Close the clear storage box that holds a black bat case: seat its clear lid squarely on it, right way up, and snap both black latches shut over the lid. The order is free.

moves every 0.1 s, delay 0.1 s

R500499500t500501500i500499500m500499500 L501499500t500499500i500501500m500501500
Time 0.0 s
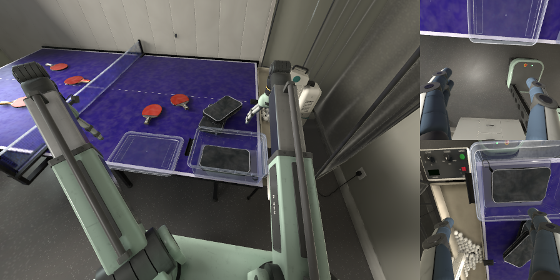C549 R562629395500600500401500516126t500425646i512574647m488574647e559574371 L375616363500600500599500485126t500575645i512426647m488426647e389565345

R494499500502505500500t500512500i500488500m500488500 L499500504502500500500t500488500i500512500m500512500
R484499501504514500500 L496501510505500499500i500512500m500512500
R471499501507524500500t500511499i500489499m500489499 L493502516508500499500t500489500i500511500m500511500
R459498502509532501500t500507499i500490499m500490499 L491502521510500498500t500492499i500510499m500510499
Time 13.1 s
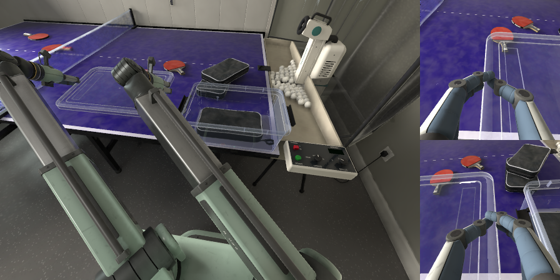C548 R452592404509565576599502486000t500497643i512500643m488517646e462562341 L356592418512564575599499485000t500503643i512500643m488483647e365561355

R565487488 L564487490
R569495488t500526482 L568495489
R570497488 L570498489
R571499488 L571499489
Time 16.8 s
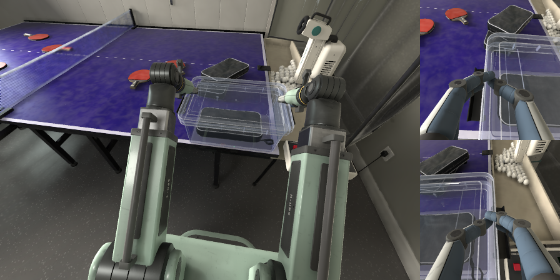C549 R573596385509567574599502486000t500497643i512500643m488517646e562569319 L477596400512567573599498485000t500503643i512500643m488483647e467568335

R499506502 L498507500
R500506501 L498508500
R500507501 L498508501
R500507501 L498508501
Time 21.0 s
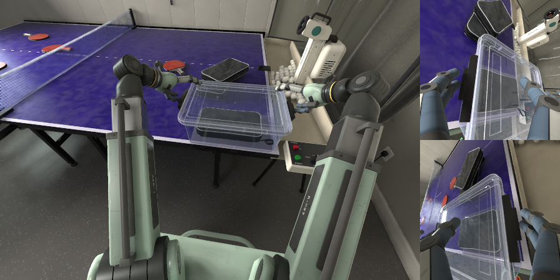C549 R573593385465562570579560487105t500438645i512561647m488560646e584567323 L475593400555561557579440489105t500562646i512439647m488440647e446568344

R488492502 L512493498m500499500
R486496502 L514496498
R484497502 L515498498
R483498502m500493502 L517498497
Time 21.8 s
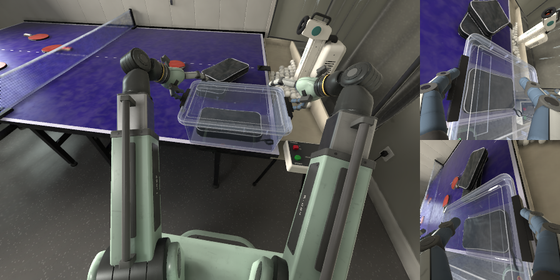C549 R566589387466562571580558487114t500438645i512561647m488577641e578564324 L482589400553562558580442489114t500562646i512439647m488423642e452564343

Rm500469507 Lm500529507
Rm500465507 L506501499m500533507
Rm500462507 Lm500536507
Rm500459507 Lm500539507
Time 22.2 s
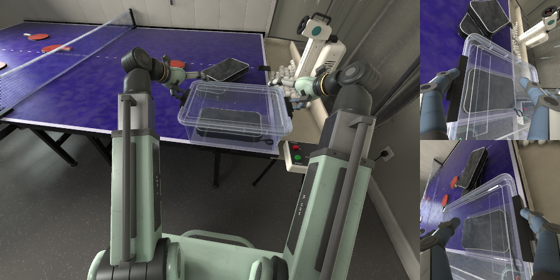C549 R566589387467563570581557487114t500438645i512561647m488577641e577564324 L482589400553562558581443488114t500562646i512439647m488423641e452564343

Rm500456507 Lm500542507
Rm500453506 Lm500544506
R491501501m500451505 L508501498m500545505
R489500502m500449504 L511501498m500547504
R486500502m500446504 L513501498m500549503
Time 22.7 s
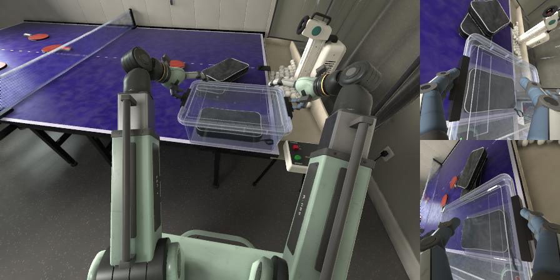C549 R566589386468563570581557487113t500438645i512561647m488575642e578564324 L482589400552563558581443489112t500562646i512439647m488427643e452564343

R485500502m500444503 L515500498m500551503
R484500502m500442502 Lm500554502
Lm500556502
hold
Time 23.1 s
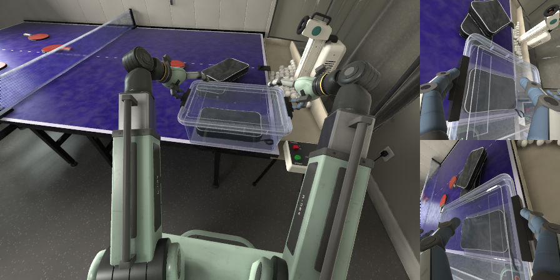C549 R566589387469564570582556486113t500438645i512561647m488576642e577564324 L482589400551564558582444489112t500562646i512439647m488426643e453564343

hold
R487500502 L512500498
R494500500 L505501499
R503501499 L497501500
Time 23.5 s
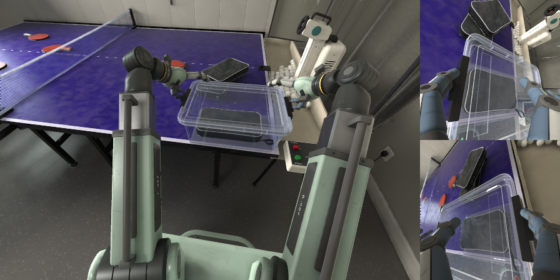C549 R566589387469564570582555486113t500438645i512561647m488576642e576563324 L482589399551564558582445489112t500562646i512439647m488426643e453563343

R512501498 L488502501
R518501497501500505500 L481501503499501495500
R521496496500500500500 L478496503500500500500
R521488495499500493500m500459498 L478488502501500507500
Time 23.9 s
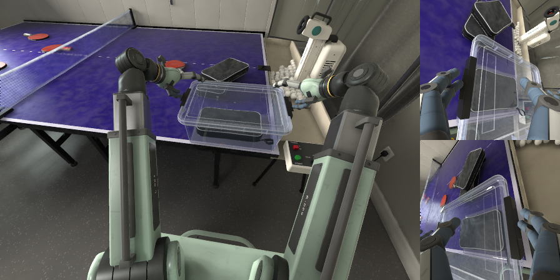C549 R571590386467563570581557486102t500438645i512561647m488554648e581564324 L477590400553563557581443489101t500562646i512439647m488449648e449564344

R512474495498500487500m500471497 L487475498502500513500m500527497
R504465495497500482500m500515502 L494466496503500518500m500480502
R497463496497500482500m500535502 L502463496503500518500m500464502
R495468497498500485500m500536501 L504468496502500515500m500464500
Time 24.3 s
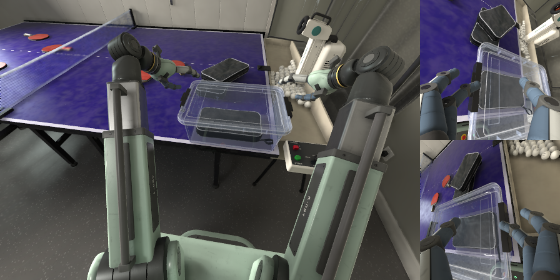C549 R575582384476569569588544486090t500438646i512561647m488529648e582557324 L473583400543569558589456487091t500562646i512439647m488469648e448557344

R497479498498500491500m500524498 L503479497501500509500m500478498
hold
hold
hold
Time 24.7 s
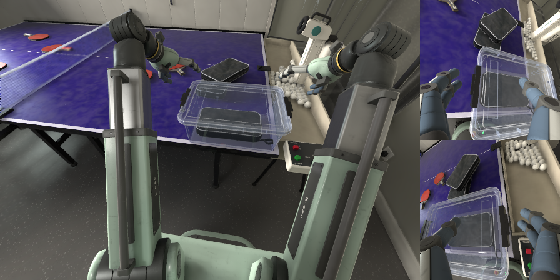C549 R574576383484572567593535485105t500439646i512561647m488559647e577548325 L474576399535572559593465487105t500561646i512439647m488440647e453548343

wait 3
R499500500
L499500501
R498500501
R499500501
hold
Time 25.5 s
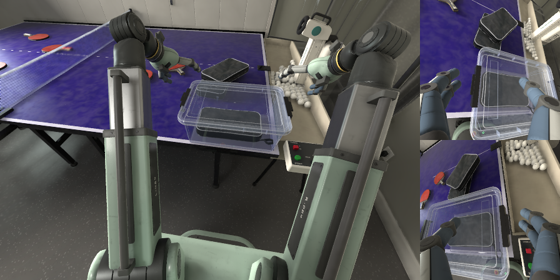C549 R574576383484572567593535485105t500438646i512561647m488560647e576547325 L473576399536572559593465486105t500562646i512439647m488440647e453548343

hold
hold
hold
hold
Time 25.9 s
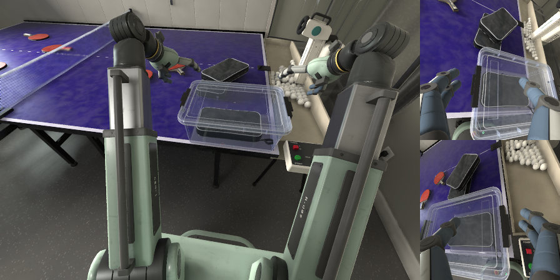C549 R574576384484572567593535485105t500438646i512561647m488560647e576548325 L473576399536572559593465487105t500562646i512439647m488440647e453548343

hold
hold
hold
hold
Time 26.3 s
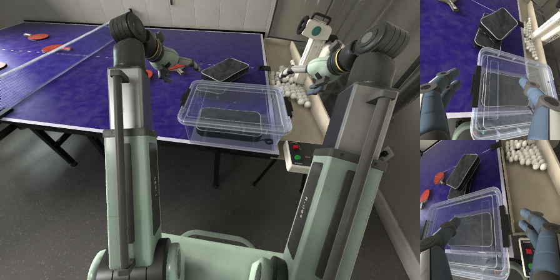C549 R574576384484572567593535485105t500438646i512561647m488560647e576548325 L473576399536572559593465487105t500562646i512439647m488440647e453548343

done
